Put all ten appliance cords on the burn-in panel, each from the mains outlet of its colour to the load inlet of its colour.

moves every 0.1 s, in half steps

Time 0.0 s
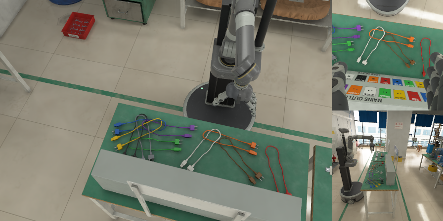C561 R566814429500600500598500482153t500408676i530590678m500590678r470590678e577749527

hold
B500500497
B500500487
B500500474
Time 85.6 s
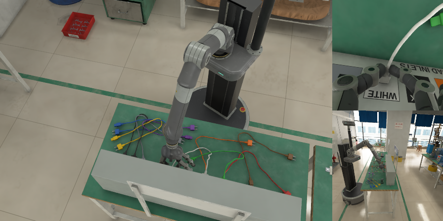C561 R489903383496593463599500489004t500485675i530614665m500511678r470615665e521760461

R498500490t500530484i500492505m500455471r500492506
R495500485t500533481i500492505m500451466r500492505
R494498478t500536479i500492505m500448462r500492505
R494498474i500492505r500493504
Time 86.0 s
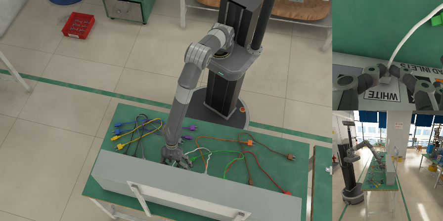C561 R488903383496593464599500489003t500485675i530604672m500511678r470606671e522761460

R493498466i500492504r500493504
R493498466
R494498469i500495502r500495502
hold
Ri500497501r500497501
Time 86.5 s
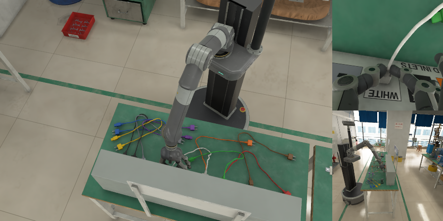C561 R488903382496593464599500489003t500486675i530595676m500512678r470597675e523763459

Rr500497501
R495498472
R497498486
R503498499t500534480i500501500m500448462
R502500501t500526486i500508496m500459474r500507497
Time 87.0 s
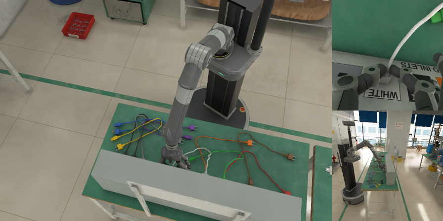C561 R488903382496593463599500489003t500486675i530595676m500512678r470595676e522761460

R502500501t500509496i500520489m500484492r500517491
Rt500496501i500519489m500504500r500522487
Rt500495501i500520486m500507500
Rt500495501i500513490m500507501r500514489
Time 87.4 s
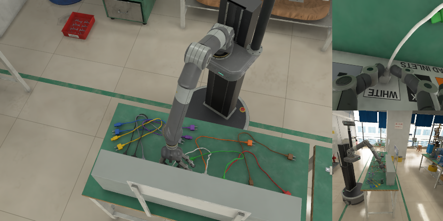C561 R488903382496593463599500489012t500482676i530618662m500516678r470617663e522761460

Rt500496501i500509493
Rm500501500
R500498504t500496500m500503500
R506490526t500492500m500507500
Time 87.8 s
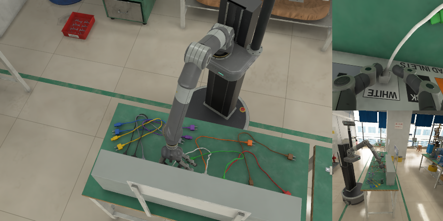C561 R489903383496593463599500490020t500477676i530625657m500520678r470624657e522761461

R513480551500502500500t500493500m500507500
R519472569500516500500
R526468578501528498500m500503500
R535468582501534498500
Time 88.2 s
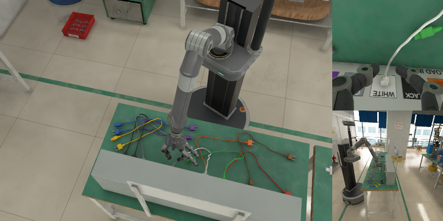C561 R493896399491593463597500475032t500472676i530625657m500526678r470624657e523750469

R544474581501534498500
R563490566500534500500
R582508541502534501500e557480494
R586522506503534499500e579502462
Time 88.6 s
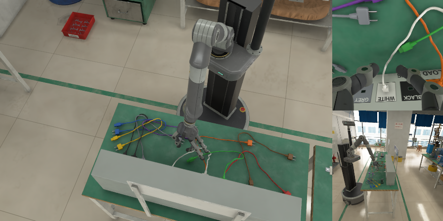C561 R508895411482593467587499451032t500471676i530625657m500527678r470624657e530741474

R578528479501532498500e585518449
R564538466500532500500e581532441
R553546462502532501500e573544440
R537548470502524501500e546546452
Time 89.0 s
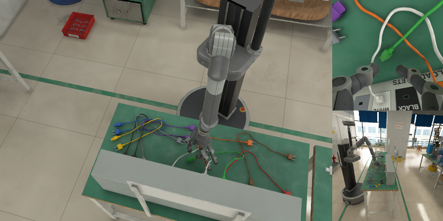C561 R521904404475593473573499431033t500471676i530625657m500527678r470624657e547748463

R520544483500516500500e519540465
R505526493e504522480
R499508497
hold
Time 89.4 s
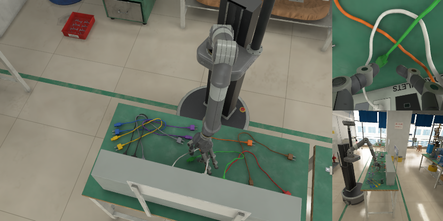C561 R522909402474593474569499428033t500471676i530625657m500527678r470624657e550753458

hold
R496498505495504496500t500498500m500501500
R492500508491506492500t500497500m500502500
R488498508489506489500
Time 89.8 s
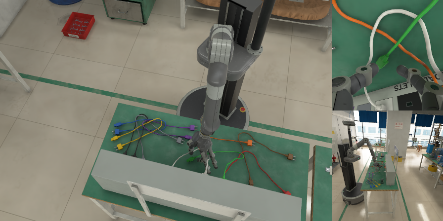C561 R522909403476593470567493426036t500470676i530625657m500528678r470624657e545753459

R486498507486506487500
R488498508484506487500
R487498510482508486500
R485498509480508485500
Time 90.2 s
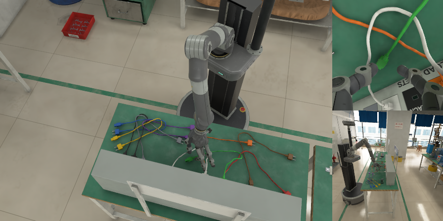C561 R519908405483590461561478424037t500469676i530625657m500529678r470624657e522753466

R485498509478508484500
R488502508479508487500
R493508506483506489500
R496512505483506489500e400558556
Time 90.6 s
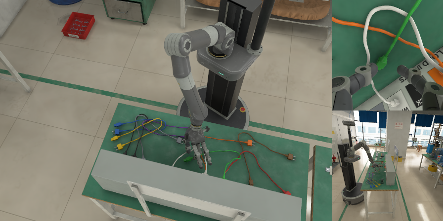C561 R517909406489585449554462425037t500469676i530625657m500529678r470624657e501760476

R497514501486506492500e393578563
R500524496490504493500e409588551
R506530492t500500499e437580530
R508528492e463562515
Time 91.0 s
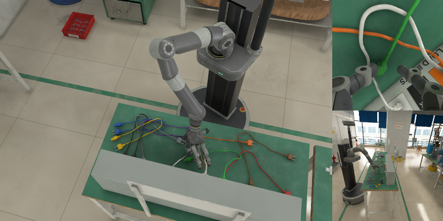C561 R517914404491583445550456426036t500470676i530625657m500529678r470624657e483777486

R506520496e481538505
R504510500
Rt500497501
hold
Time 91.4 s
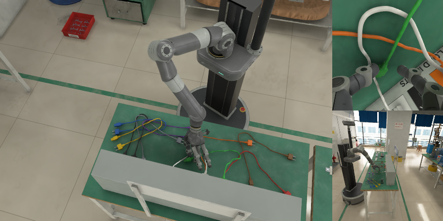C561 R518915404491583444550456426035t500471675i530625657m500529678r470624657e480781486

R503506503t500496502
R503502503t500495502
R503492503
R501490503
Rt500496501
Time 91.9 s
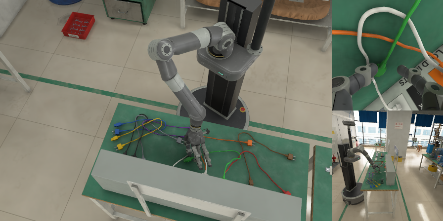C561 R518913404491583444550456426038t500468676i530625657m500529678r470624657e481779487

hold
R502500501
hold
R500500500504502502500t500503499m500496499
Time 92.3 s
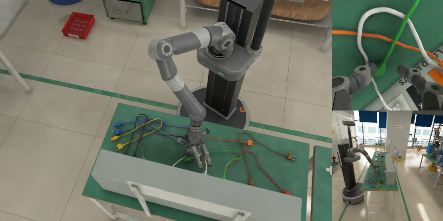C561 R518913404491583444550456426039t500467677i530625657m500529678r470624657e481779487

R499502497510504507500t500509497i500497502m500488496r500496504
R499502497515508511500t500505499i500499500m500495499r500499500
R498502495518508514500t500501500i500501499m500503501r500501499
R498502495522508516500t500498501m500506502
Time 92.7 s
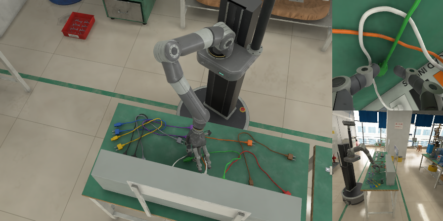C561 R517914404482587453550467420028t500472675i530623658m500523677r470623658e490774478

R498500495522510516500t500498501
R498502495522510516500t500498501
R498502495522510514500
R498504495522508514500
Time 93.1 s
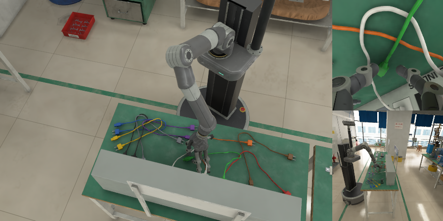C561 R517914403470590469547486413033t500471676i530625657m500527678r470625657e504769467

R497504497521508513500t500501500
R496510498514506508500t500501500
R492516499
R492516499502500501500
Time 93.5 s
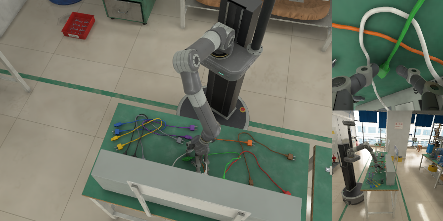C561 R516916403463591480544498410033t500471676i530625657m500527678r470625657e510771461

R496508498
Rt500499500
hold
hold
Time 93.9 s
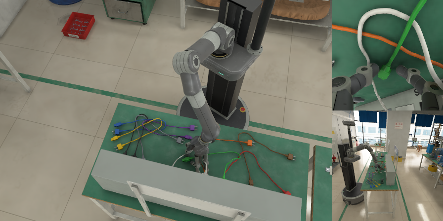C561 R515917402463591480544498410033t500471676i530625657m500527678r470625657e510772461

hold
hold
R491500501
R485500500t500504500m500496500
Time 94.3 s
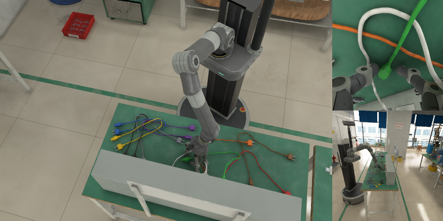C561 R514917402463591480544498410033t500471676i530625657m500527678r470625657e509772461

Rt500505500m500495500
Rt500505500m500495500
R500502500t500505500m500495500
Rt500505500m500495500
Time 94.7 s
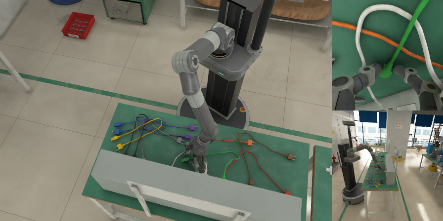C561 R513918402463591480544498410022t500476676i530625657m500521678r470625657e509772461

Rt500505500m500495500
Rt500507497i500498501m500489496r500499501
Rt500522490i500494505m500467484r500494505
Rt500534482i500493506m500451469r500493506
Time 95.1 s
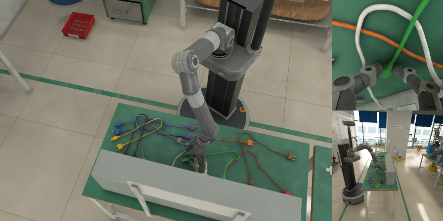C561 R513918402463591480544498410016t500480675i530622659m500519678r470622659e509772461

Rt500536480i500492506m500447464r500492506
R499498502t500533482i500492506m500450467r500492506
R492492514t500528487i500492506m500456474r500492506
R483484530t500522490i500492505m500462480r500492505
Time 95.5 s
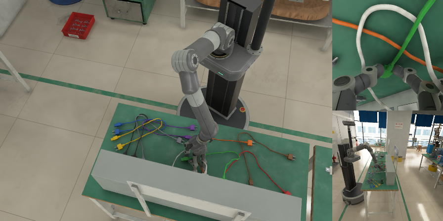C561 R512916404463591480544498410015t500481674i530614665m500519678r470612667e508771462

R472468547t500517493i500492505m500470486r500492505
R468450556i500492505r500492505
R474426546t500521491i500492505m500464482r500492505
R484406528t500525489i500492505m500459478r500492505
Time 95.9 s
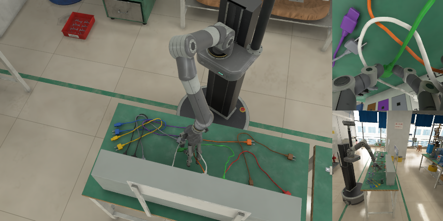C561 R506903414463591480544498410015t500481674i530605671m500519678r470602673e506759472

R495396513t500528486i500492504m500455473r500493504
R498394506t500531484i500491504m500451469e527426564
R497392501t500534481i500493503m500447464r500498500e529432564
R498390499r500499500e534436564
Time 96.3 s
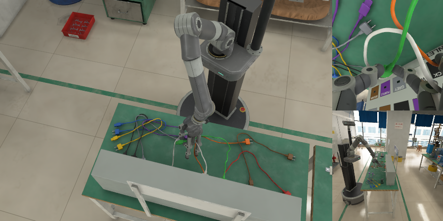C561 R506880415463591480544498410010t500483674i530597675m500516677r470596676e512742487

R501392498r500499500e534442562
R501402498500502500500t500529484m500455468r500498501e532452557
R501422498
R501444498
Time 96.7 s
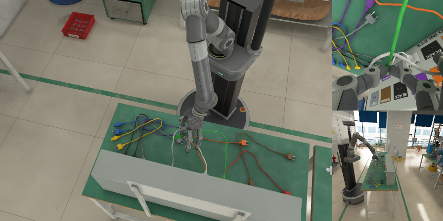C561 R506861416462591480544499410001t500487673i530594676m500511676r470595676e519730499

R501468498t500529483m500453466
hold
R499500497
hold
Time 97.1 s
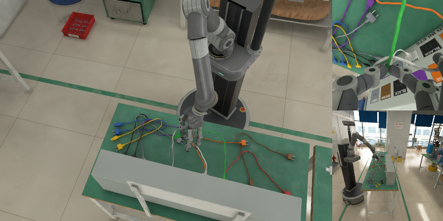C561 R506858415462591480544499410000t500487673i530594676m500511677r470594677e521729501

hold
hold
R511508500503500493500
R524516499506500485500
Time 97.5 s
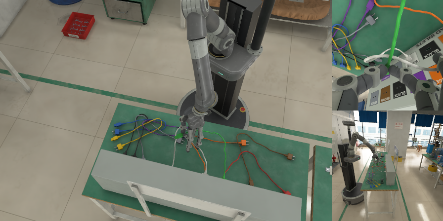C561 R508859416466592482544499410000t500487673i530594676m500511677r470594677e520729501

R537522500510500481500
R546520500512500477500
R554516501514500473500
R556510502514500473500
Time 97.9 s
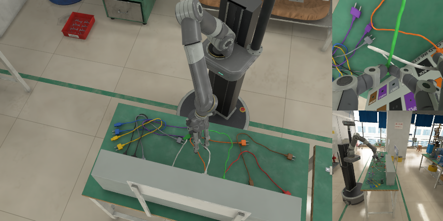C561 R519863416483598491544500410000t500487673i530594676m500511677r470594677e513734498

R551506502511500474500
R548502501510500476500
R538502503510500481500
R526500500508500486500
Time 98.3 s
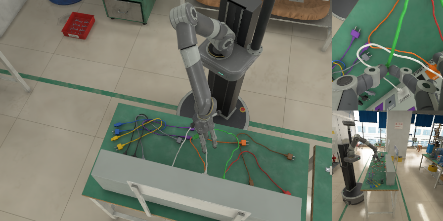C561 R528864417498600499544500410000t500487673i530594676m500511677r470594677e508739496

R514500502
hold
hold
hold
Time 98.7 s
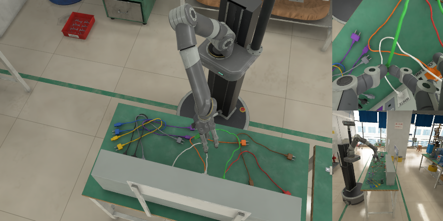C561 R530864417500600500544500410000t500487673i530594676m500511677r470594677e507740496

hold
hold
hold
hold
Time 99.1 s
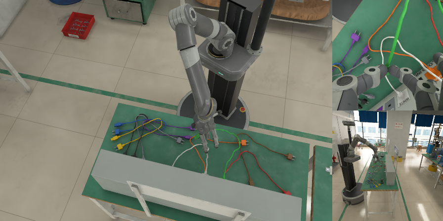C561 R530864417500600500544500410000t500487673i530594676m500511677r470594677e507740496

hold
hold
R526500485499494502500e504506484
R556500471498486506500e517508464
R580500460496480509500e534506451
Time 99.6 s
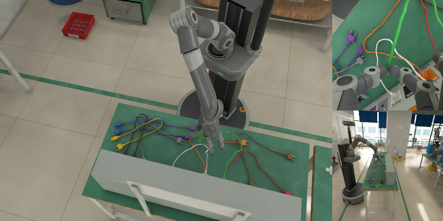C561 R537864413497600499550500413000t500487673i530594676m500511677r470594677e508741492

R591500454495478511500
R596500452493478510500
R596500452494476508500
R596500454494476508500
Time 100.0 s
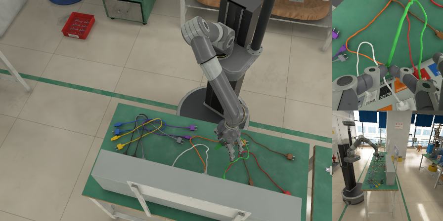C561 R558865402490599494564502424000t500487673i530594676m500511677r470594677e520743479

R596498454492476509500e553516446
R596498452492476509500e552520450
R596500452492476508500
R596500452491476507500
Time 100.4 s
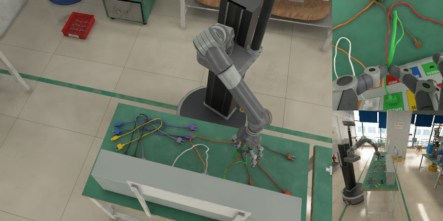C561 R580864391485598486577503436000t500487673i530594676m500511677r470594677e532747467

R596498454491476507500
R596498454491476507500
R596502454489474506500e561528463
R594508453489474506500e559532464
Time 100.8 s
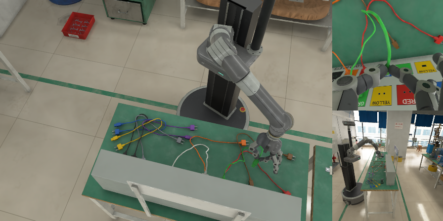C561 R601865381484596477588503452000t500487673i530594676m500511677r470594677e547753459

R589520455489476506500e561538465
R571550465489476506500
R549580477488476503500
R523598488488476503500
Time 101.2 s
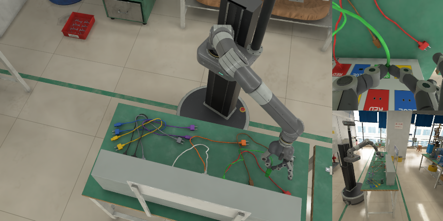C561 R616878374484593467595504468000t500487673i530594676m500511677r470594677e559762451

R505606498488474503500
R498608504488474502500e499546476
R496606505488476502500e497550477
R494600504491480501500
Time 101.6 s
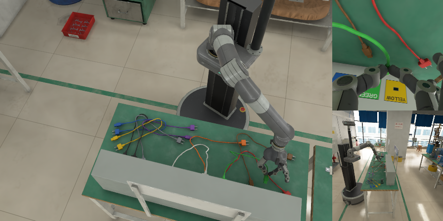C561 R616901374489589457599505486000t500487673i530594676m500511677r470594677e561773446

R497590503494486500500
R497568503496492500500
R497544503t500529484i500501500r500501500
R497522501t500520490i500509496m500465478r500508496
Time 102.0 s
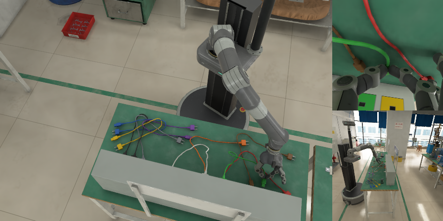C561 R616914374491588454599506491000t500487673i530595676m500511677r470595676e564782442

Rt500500499i500517491m500492494r500517491
R499500502t500485503i500522487m500513501r500526483
Rt500482503m500517501r500521485
Rt500484503i500514489m500519503
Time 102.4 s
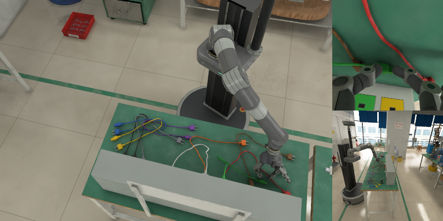C561 R616914374491588454599505491025t500475675i530617663m500523677r470621660e564782442

Rt500492501m500508501r500506495
Rt500498501m500502501
R499498502
R500486506503494497500t500501500
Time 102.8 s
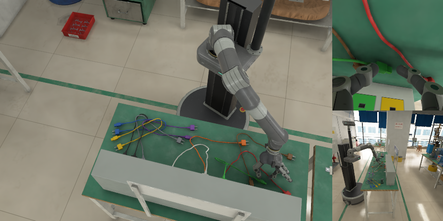C561 R616914374491589454599505491034t500470676i530624657m500527678r470625657e564782442

R501474509506488496500
R499470508509484495500
R499474508512480492500
R500480506511480494500
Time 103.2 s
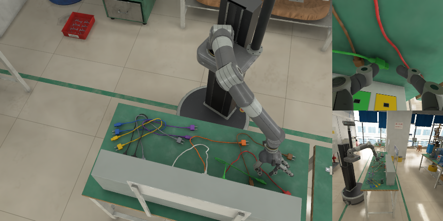C561 R616908376501592460600501505033t500471676i530624657m500527678r470625657e556778444

R498486504509486495500
R501492503
R500498500501498498500
hold
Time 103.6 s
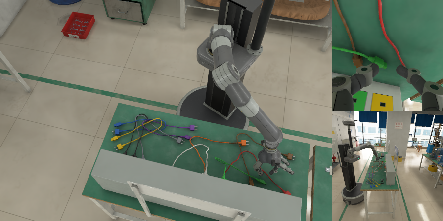C561 R616907377505593463600499510033t500471676i530624657m500527678r470625657e552777444

hold
R494498498500484500500
R490498493500466500500e462506501
R482498490500454500500e447514502
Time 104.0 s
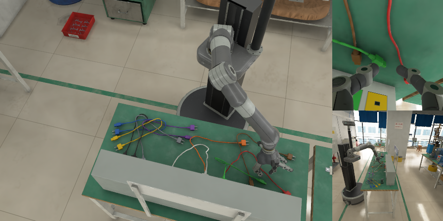C561 R615907376511593464596499527033t500471676i530624657m500527678r470625657e549777444

R481498490500448500500e440520503
R484498491500448500500
R484500491500452500500
R485500489500452500500
